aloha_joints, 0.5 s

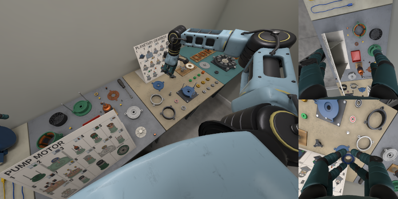R joints 100 61 -110 87 -85 78 83, 513 -364 228, 1 0 -100, -53 85 -1, 8, tips 20 -11 130, 19 13 130, -19 10 130, -19 -10 130. L joints 136 83 -123 113 -80 100 29, 399 383 354, 0 0 -100, 100 0 0, 112, tips 19 66 131, 19 -66 131, -19 -66 131, -19 66 131. Torso joints 850. Base. Head -26 57. Camera 117 -30 686, 48 -24 -84, -43 -90 0
[2.370, 1.443, -2.143, 1.969, -1.398, 1.740, 0.514, 1.00, 0.019, 0.066, 0.131, 0.019, -0.066, 0.131, -0.019, -0.066, 0.131, -0.019, 0.066, 0.131, 1.747, 1.068, -1.925, 1.524, -1.481, 1.366, 1.443, 0.07, 0.020, -0.011, 0.130, 0.019, 0.013, 0.130, -0.019, 0.010, 0.130, -0.019, -0.010, 0.130, 0.850, 0.000, 0.000, 0.000, -0.450, 1.000]

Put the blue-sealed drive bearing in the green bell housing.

[2.368, 1.442, -2.144, 1.963, -1.399, 1.738, 0.507, 1.00, 0.019, 0.066, 0.131, 0.019, -0.066, 0.131, -0.019, -0.066, 0.131, -0.019, 0.066, 0.131, 1.746, 1.060, -1.925, 1.519, -1.480, 1.367, 1.446, 0.00, 0.017, 0.002, 0.124, 0.022, -0.009, 0.118, -0.016, -0.007, 0.121, -0.016, 0.010, 0.119, 0.850, 0.010, 0.015, 0.094, -0.447, 1.000]
